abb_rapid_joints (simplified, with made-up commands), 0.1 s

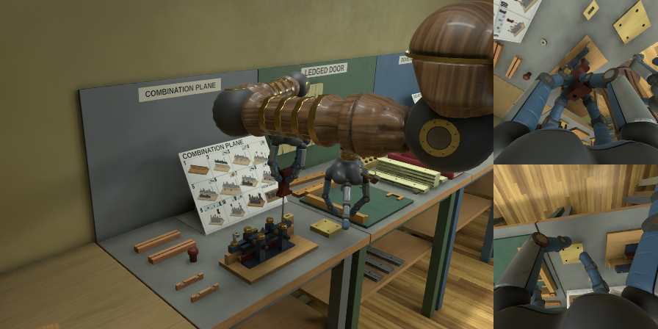R joints 46 73 -98 110 71 -88 21, 619 -165 114, 0 0 -100, 72 69 0, 30, tips 0 -25 179, 147 0 157, 0 25 179, -146 0 157. L joints 16 84 -89 81 82 -98 162, 731 0 232, -2 13 -99, 13 -98 -14, 25, tips 0 22 177, 16 0 178, 0 -22 177, -19 -1 178. Torso joints 395. Base. Camera -248 854 728, 76 -55 -33, -58 -81 1
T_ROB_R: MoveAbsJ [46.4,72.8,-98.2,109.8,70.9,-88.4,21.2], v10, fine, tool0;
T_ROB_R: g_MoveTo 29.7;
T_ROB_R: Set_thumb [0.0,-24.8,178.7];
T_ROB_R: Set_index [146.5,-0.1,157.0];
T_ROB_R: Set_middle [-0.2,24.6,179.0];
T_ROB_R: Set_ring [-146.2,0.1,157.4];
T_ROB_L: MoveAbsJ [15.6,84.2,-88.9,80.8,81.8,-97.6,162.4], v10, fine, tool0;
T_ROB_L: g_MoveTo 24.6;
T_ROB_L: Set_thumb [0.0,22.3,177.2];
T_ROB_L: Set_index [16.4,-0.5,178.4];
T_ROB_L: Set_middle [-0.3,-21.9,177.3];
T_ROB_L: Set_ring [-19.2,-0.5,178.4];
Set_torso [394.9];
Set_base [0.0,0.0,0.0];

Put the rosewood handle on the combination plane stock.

T_ROB_R: g_MoveTo 29.3;
T_ROB_R: Set_thumb [0.0,-25.1,178.7];
T_ROB_R: Set_index [147.1,-0.1,156.4];
T_ROB_R: Set_middle [-0.2,24.3,179.0];
T_ROB_R: Set_ring [-145.8,0.0,157.5];
T_ROB_L: MoveAbsJ [15.5,84.1,-88.9,80.7,81.7,-97.5,162.3], v10, fine, tool0;
T_ROB_L: g_MoveTo 10.0;
T_ROB_L: Set_thumb [0.0,13.2,172.2];
T_ROB_L: Set_index [-6.6,-4.3,164.4];
T_ROB_L: Set_middle [-1.1,1.0,163.3];
T_ROB_L: Set_ring [3.8,-3.3,164.4];
Set_base [0.1,0.1,0.0];
